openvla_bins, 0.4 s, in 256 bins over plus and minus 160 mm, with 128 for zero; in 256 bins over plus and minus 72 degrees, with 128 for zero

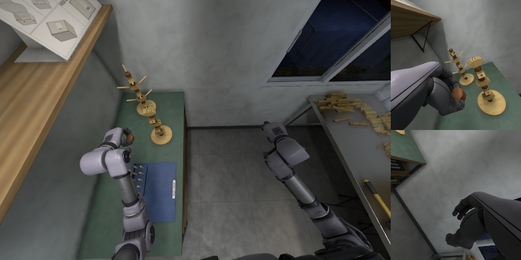R 371 20 675, 34 16 93, -27 -93 26, 43, tips 15 18 124, 23 76 125, 5 76 125, -11 40 66, -27 38 59. L -324 39 642, 10 18 98, 33 92 -20, 25, tips 15 -26 124, 22 -66 125, 5 -66 125, -12 -43 56, -28 -40 51. Base. Camera 964, 0 -44 -90

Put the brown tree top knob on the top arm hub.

128 128 128 128 128 128 115 128 128 128 128 128 128 128 128 128 128 128 128 128 128 128 126 60 148 113 127 141 28 128 128 128 128 128 128 128 128 128 128 128 128 128 128 128 128 128 128
